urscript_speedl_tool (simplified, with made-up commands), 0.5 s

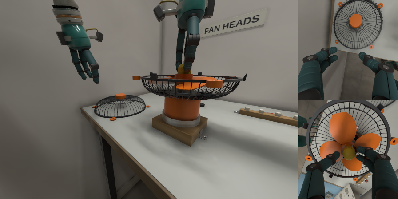R 92 -14 269, 0 100 1, 15 -1 99, 40, tips 0 -29 146, 12 29 147, -12 28 147. L -207 18 361, 2 95 31, 77 18 -61, 53, tips 0 35 145, 12 -35 147, -12 -34 146. Base. Head 15 16. Camera 165, 0 27 96, 100 0 0

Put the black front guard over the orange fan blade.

right: speedl(in_tool([-0.057, 0.020, -0.080, -0.07, -0.02, 0.00]), a=5)
right: rq_move(173)
right: set_thumb([0.000, 0.000, 0.000])
right: set_index([0.000, 0.000, 0.000])
right: set_middle([0.000, 0.000, 0.000])
left: speedl(in_tool([0.104, 0.011, 0.049, -0.12, -0.27, -0.65]), a=5)
left: rq_move(125)
left: set_thumb([0.000, 0.011, 0.000])
left: set_index([0.000, -0.009, 0.000])
left: set_middle([0.000, -0.010, 0.000])
set_base([0.000, 0.000, 0.000])
set_head([0.00, 0.00])
